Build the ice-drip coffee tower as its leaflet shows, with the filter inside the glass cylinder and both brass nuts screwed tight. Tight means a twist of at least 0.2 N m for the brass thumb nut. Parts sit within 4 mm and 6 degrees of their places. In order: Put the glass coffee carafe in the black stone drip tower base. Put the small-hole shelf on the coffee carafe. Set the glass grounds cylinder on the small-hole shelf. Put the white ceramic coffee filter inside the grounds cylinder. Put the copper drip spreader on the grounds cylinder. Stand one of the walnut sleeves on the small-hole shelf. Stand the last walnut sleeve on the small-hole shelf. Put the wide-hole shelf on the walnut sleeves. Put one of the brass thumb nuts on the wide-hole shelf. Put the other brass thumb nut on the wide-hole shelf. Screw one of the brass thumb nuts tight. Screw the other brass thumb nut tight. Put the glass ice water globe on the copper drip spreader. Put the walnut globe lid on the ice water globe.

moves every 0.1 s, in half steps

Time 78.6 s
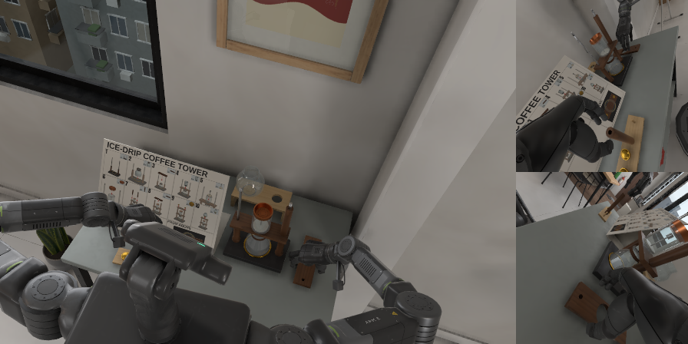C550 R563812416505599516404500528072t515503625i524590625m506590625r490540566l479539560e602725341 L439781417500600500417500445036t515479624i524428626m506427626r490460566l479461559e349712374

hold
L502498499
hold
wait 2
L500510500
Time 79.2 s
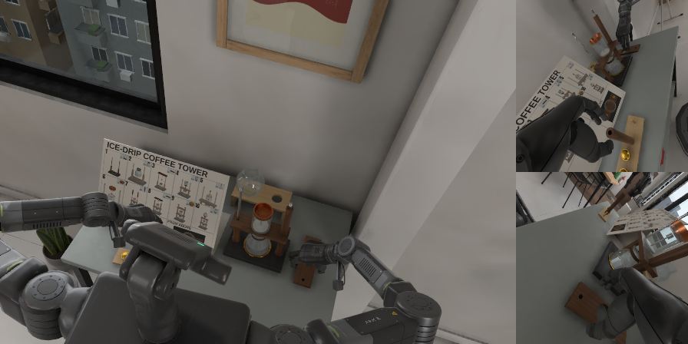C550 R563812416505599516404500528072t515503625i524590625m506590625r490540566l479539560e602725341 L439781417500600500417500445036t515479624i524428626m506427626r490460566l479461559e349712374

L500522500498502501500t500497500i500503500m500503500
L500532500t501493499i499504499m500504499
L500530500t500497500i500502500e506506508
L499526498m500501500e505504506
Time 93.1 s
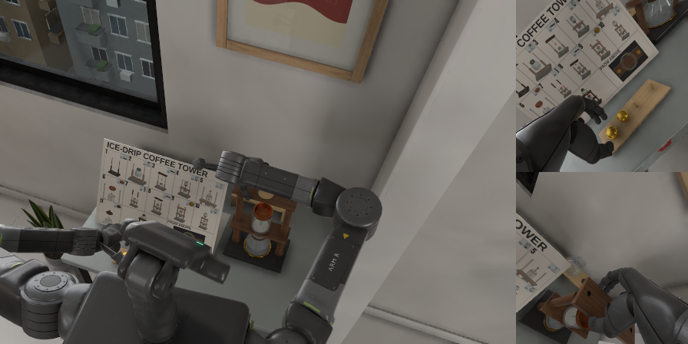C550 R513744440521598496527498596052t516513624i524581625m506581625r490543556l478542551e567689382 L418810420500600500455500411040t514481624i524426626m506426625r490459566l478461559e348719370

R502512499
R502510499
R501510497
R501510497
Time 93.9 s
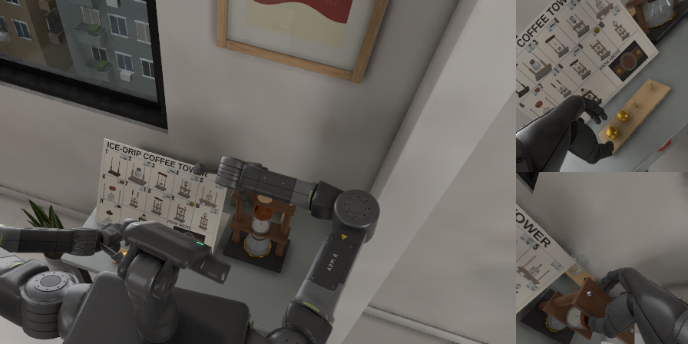C550 R513750440521598496527498596052t515513624i524581625m506581625r490543556l478542551e567692383 L418810420500600500455500411040t514481624i524426626m506426625r490459566l478461559e348719370

R501508497
R501508497
hold
hold
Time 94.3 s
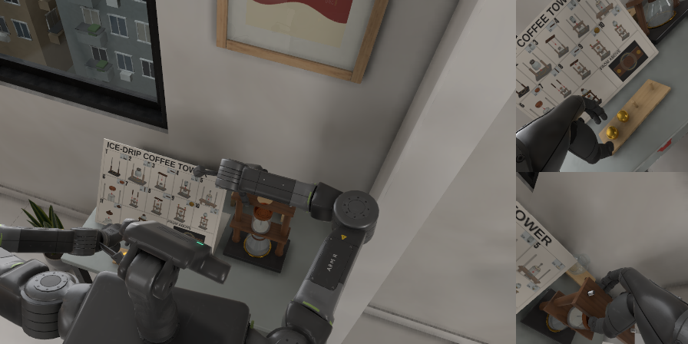C550 R513751440521598496527498596052t515513624i524581625m506581625r490543556l478542551e567693383 L418810420500600500455500411040t514481624i524426626m506426625r490459566l478461559e348719370

hold
hold
hold
R504500498
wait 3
Rt500514498i499493499m500493498 L502508499
Rt500499500i500499500m500499500 L504520500t501497500i499503500m500502500
Ri500501500m500501500 L504528500m500501500
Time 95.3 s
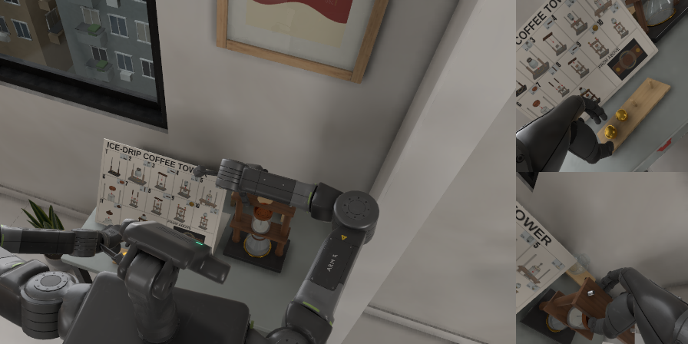C550 R513751440521598496527498596055t515511624i524581625m506581625r490543556l478542551e567693383 L418813420500600500455500411038t515480624i524427626m506426625r490459566l478461559e348720370

Rt500499500i500502500m500502500 L504528500t501492499i499505499m500503499r500500499l501500499
Rt500499500i500503500m500503500 L502526499t500499500i500501500m501500500r500500501l500500501
R501496497t500498500i500503500m500503500 L501522497t500496500i500503500m500502500r500500499l501500500
R503476496t500497500i500503500m500503500 L501512497t500501501i501501500m500501501r500500501l500500501
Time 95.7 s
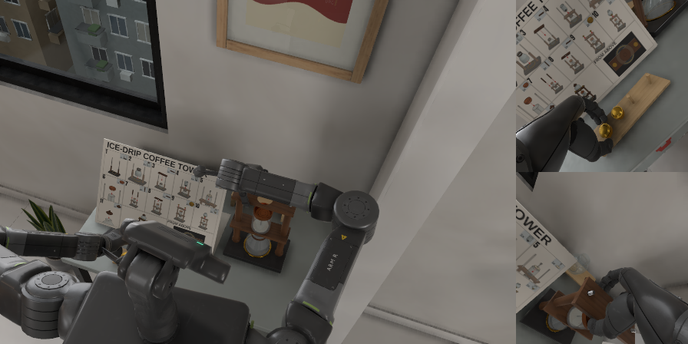C550 R513751440521598496527498596060t515510624i524584625m506584625r490543556l478542551e567694383 L419818420500600500455500411031t515475624i523431626m506428625r490459566l479461559e350723372

R507454492501496502500t500504500i500497500m500497500r500497510l501497509 Lt500497501i500505500m500504501
R524432477502488504500t500508500i500490500m500490500 Lt500496500i500505500m500504500
R546424458501478506500t500503500i500499500m500499500e570462444 Lt500495500i500505500m500505500
R568432438502470508500t500507500i499497500m500498499r500500502l500501501 Lt500494500i500505500m500506500
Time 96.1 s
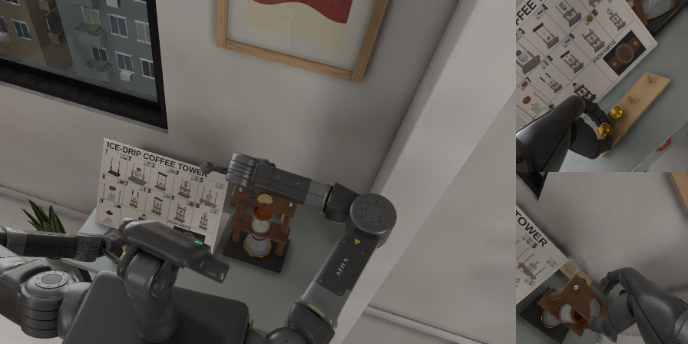C550 R518740436519598498519498598051t515514624i524580625m507580626r490540565l479539559e574689378 L419818420500600500455500411023t515473625i524435626m506433625r490459566l479461560e350723372

R581444425500468509500t500503500i500497500m500496500r500500501l500501500 Lt499500500i500501500
R588460420500468509500t500504500i500495500m500495500 Lm500505500
R589468419499468507500t500503500i500495500m500495500 Lt500496499i500503499m500501499
R589476419499468507500i500499500m500499500 Lt501490498i500505499m500502499r500500499l500500499
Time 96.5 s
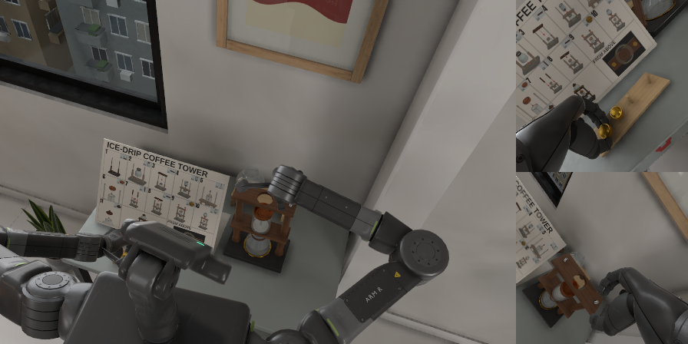C550 R532733423515599502500498600042t515518624i524576625m506576625r490540566l479539559e594689358 L419818420500600500455500411022t515473625i524436626m506437626r490459566l479461560e350723372

R592482415497468508500t500507499i500497499m500497499r500500498l500500499 L499494498t501486497i499506499m500503499r500500497l500500497
R593486417497468508500t499500500i500499500m500499500r501500500l500500501 L502476499m500504499l501500497
R593490417497468508500t500504500i500497500m500497500l501500500 L504452500501502502500i499507498m500505498r500500497
R591496418497468508500t500498501i500500501m500500501r500500501 L510420502501506502500t502489497r500500497l501499498
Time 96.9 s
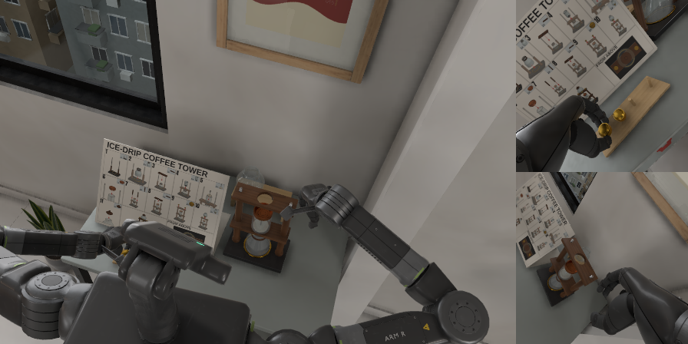C550 R552730407509600503477499597036t515522624i524573625m506573625r491540566l479539559e608695330 L419813420500600500455500411019t514471625i524436626m507436626r490460563l479461557e349721371

R591500418495468509500t500499500 L518398500500508500500l500500498e484450490
R591506418495468507500 L530386501500510500500t502487497i498508498m499506498r500500497l500500498
R592512420496468506500 L543386501500512500500t502485496r500500497l500500498
R587524427496470506500 L555390504500512500500l500499498
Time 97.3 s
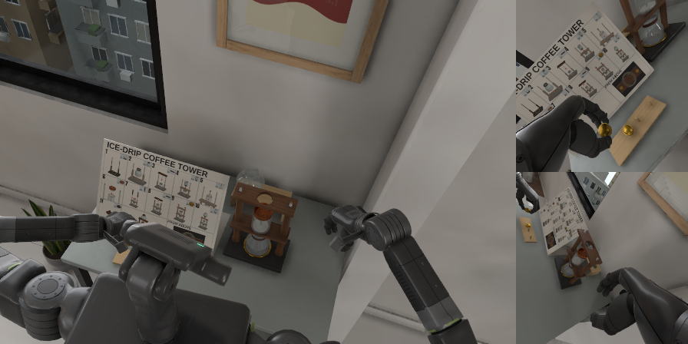C550 R569732392503600502458499591038t515521624i524574626m506573626r490540566l479539559e610702304 L425792421500600501449500414019t515470625i524436626m506436625r490460559l479460554e347713369

R577534434496472506500 L565394506500512500500r500499497l500499498
R555538453495476504500 L574402506498512501500t502486496i499509497l500499498
R532534474496484502500 L580408505498512501500
R514522491496490502500 L588412506499512498500r499499499l500499499e548472566
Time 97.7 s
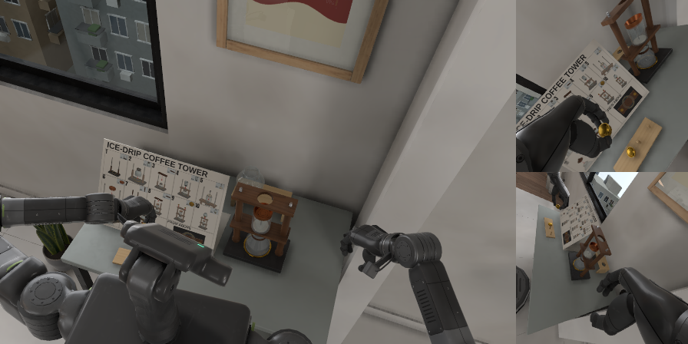C550 R578738383500600501446500584038t515520624i524574626m506573626r490540566l479539559e608705291 L439774422499600500442500418018t515470625i524437626m506437625r490459557l478459552e350709377

R504510500 L590418507499512498500
L593422508500512500500
L599424507500512500500r500499499
L602428508500510500500
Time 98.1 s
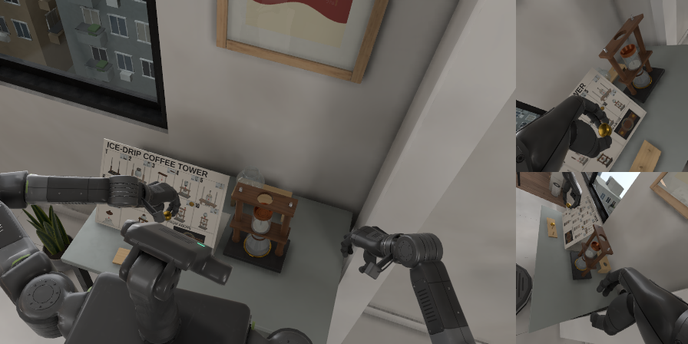C550 R579739384500600500445500583038t515520624i524574626m506573626r490540566l479539559e608705291 L457759424500600500436500423018t515470625i524437626m506437625r490458556l478458551e362703390

L604432507500510500500
L604438507500510500500e592462562
L605440507499512498500e594460552
L607444506499512498500
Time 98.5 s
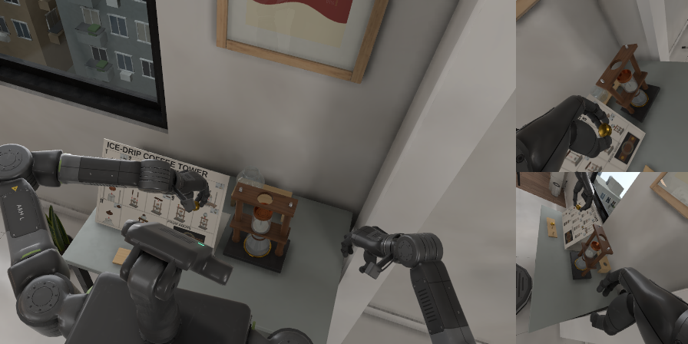C550 R579739384500600500445500583038t515520624i524574626m506573626r490540566l479539559e608705291 L477748425500600500431499428018t515470625i524437626m506437625r490457556l478458551e378697403

R497498499 L610446507502512499500
L612452506502510499500
L613456508502510499500
L613458508499512498500e612474519
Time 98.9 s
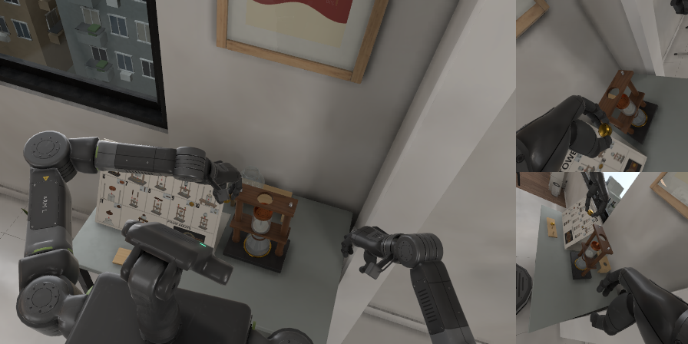C550 R579739384500600500445500583038t515520624i524574626m506573626r490540566l479539559e608705291 L498740427499600500426500433018t515470625i524437626m506437625r490457556l478458551e398692410

Re500504500 L614462507499512498500
L616468506501512497500
L616474506502510499500
L619482507502510499500
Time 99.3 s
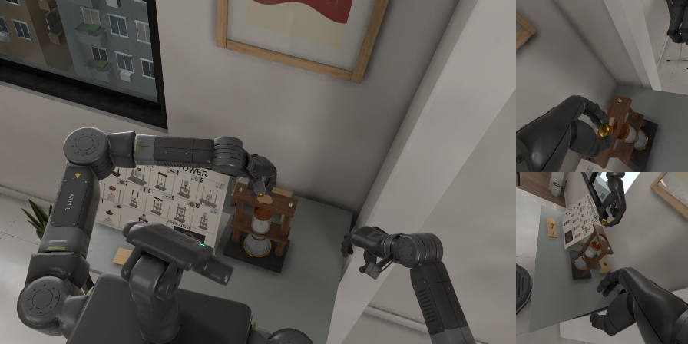C550 R579739384500600500445500583038t515520624i524574626m506573626r490540566l479539559e608706291 L521734429499600500421499438018t515470625i524437626m506437625r490457556l478458551e419689412

L617494508502510499500e620500486
Re499502498 L605518507501512497500
L588538506501510497500
L554552505502508499500
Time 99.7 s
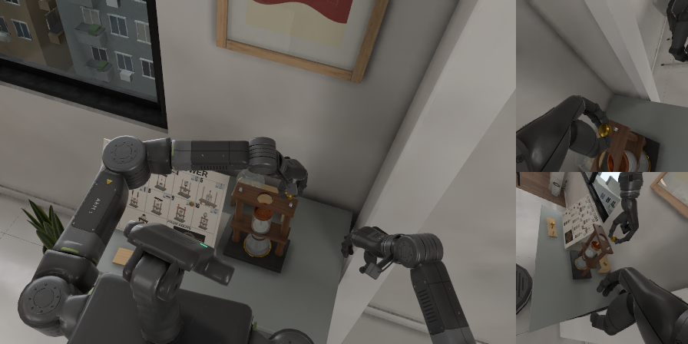C550 R579739384500600500445500583038t515520624i524574626m506573626r490540566l479539559e608706291 L540738431500600499417499444018t515470625i524437626m506437625r490457556l478458551e439692410

L526544503502504499500
L503528501
hold
hold
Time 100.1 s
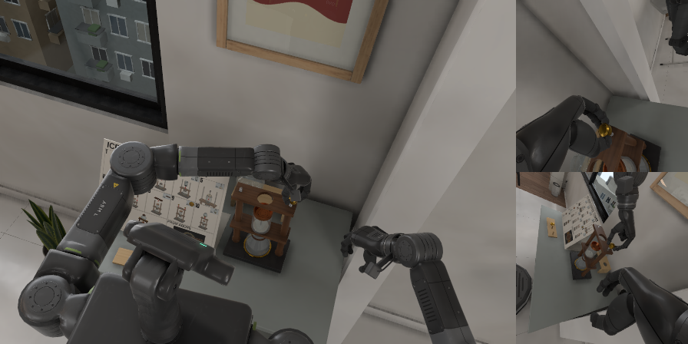C550 R579739384500600500445500583038t515520624i524574626m506573626r490540566l479539559e608706291 L542743431500600500416500445018t515470625i524437626m506437625r490457556l478458551e442696410

hold
hold
hold
Lt503486496i498509497m501506498
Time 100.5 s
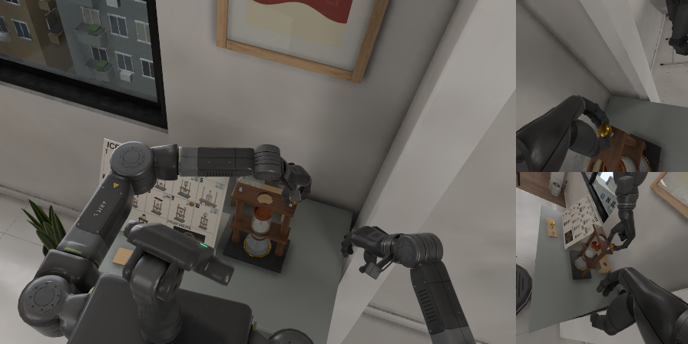C550 R579739384500600500445500583038t515520624i524574626m506573626r490540566l479539559e608706291 L542743431500600500416500445018t515470625i524437626m506437625r490457556l478458551e442696410

R494496501
hold
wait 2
R497498499
L496500500499500498500
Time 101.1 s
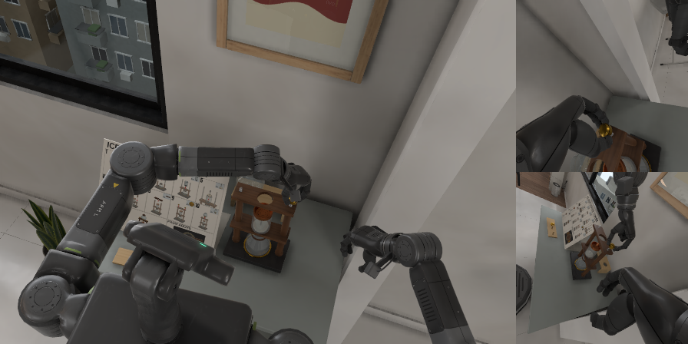C550 R579739384500600500445500583038t515520624i524574626m506573626r490540566l479539559e608706291 L542743431500600500416500445019t516471625i524437626m507437625r490457556l478458551e442696410

L494502501496500497500
L494506501
L496508500
L497510499
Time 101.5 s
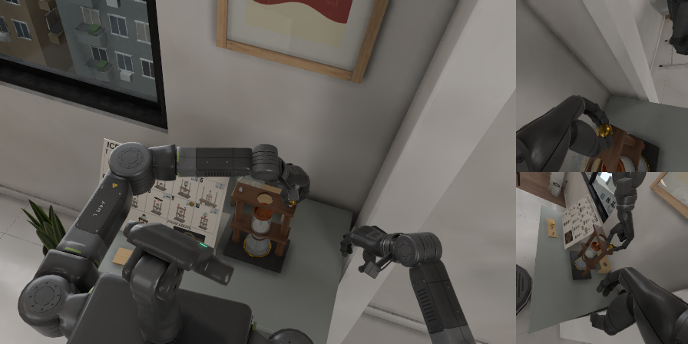C550 R578739384500600500445500583038t515520624i524574626m506573626r490540566l479539559e608706291 L542745431501600498417500445019t516471625i524437626m507437625r490457556l478458551e441697410

L497510499
L497510499
L497508499499500498500
L497504499
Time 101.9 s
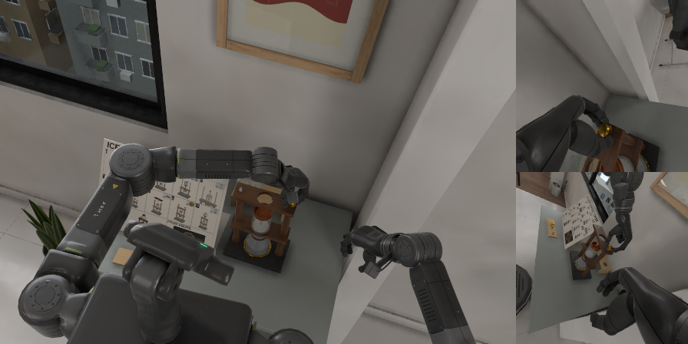C550 R579739384500600500445500583038t515520624i524574626m506574626r490540566l479539559e608706291 L542747431501600498416500445019t516471625i524437626m507437625r490457556l478458551e441698410

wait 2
Lt500493498i499505499m500502499
R497498499 Lt500501500i500501500m500501500
Li500499500m500499500
Lt500501500i500498500m500498500
Lt500502500i500498500m500497500
Lt500503500i500497500m500497500
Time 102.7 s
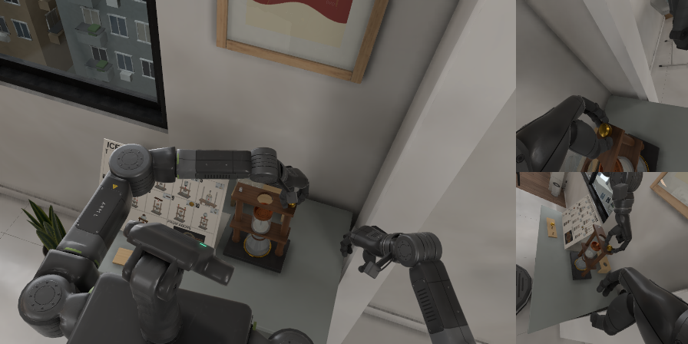C550 R579739384500600500445500583038t515520624i524574626m506573626r490540566l479539559e608706291 L542747431502600498417500445024t515474625i524434626m507434626r490457556l478458551e441699410

Lt500503500i500496500m500496500r500500503l501502502
L497500499r500501504l500501503
Lr500502507l501502506
Lt500500499i499500500m499500500
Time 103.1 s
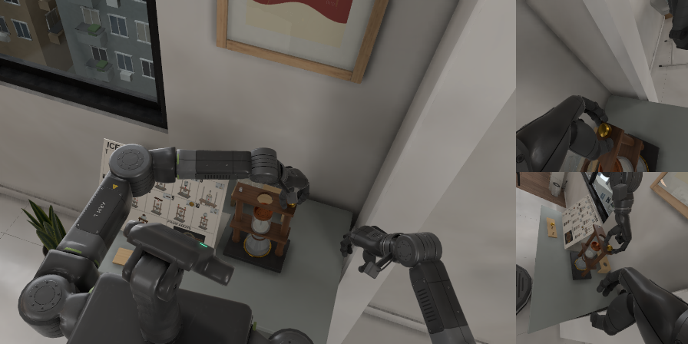C550 R579739384500600500445500583038t515520624i524574626m506573626r490540566l479539559e608706291 L542747431502600498416500445030t515476625i524431626m507431626r490459562l479460556e441699410

L497486499r500500503l500500503e505486497
Re499500498 L495466498r500500502l500500502
L479444497502498499500t500504500i500495499m500495499r500500502l500500502
L449436496500496500500t500505501m500495500
